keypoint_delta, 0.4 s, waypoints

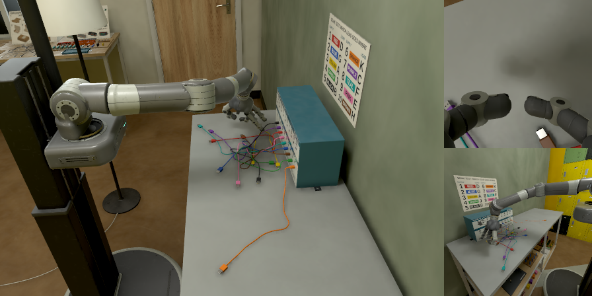R 33 831 1491, -12 90 42, 95 22 -20, 13, tips 0 -19 158, 30 125 157, 0 17 160, -30 125 157. Base. Camera 893, -3 55 83, 100 5 0

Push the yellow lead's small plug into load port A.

R508515505505501499497498501t500500500i500500500m500500500r500500500 B500500500
